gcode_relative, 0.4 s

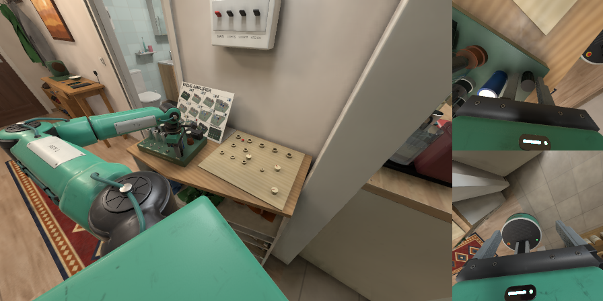R 551 -186 250, 0 0 -100, 0 -100 0, 110. L 277 661 76, 0 0 -100, -65 -76 0, 35. Base. Head 52 40. Camera 106 69 564, 47 60 -64, 79 -62 0

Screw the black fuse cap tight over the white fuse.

T2 G91 G1 X0.2 Y-0.9 Z0.0 A0.0 B0.0 C24.1 S0.2
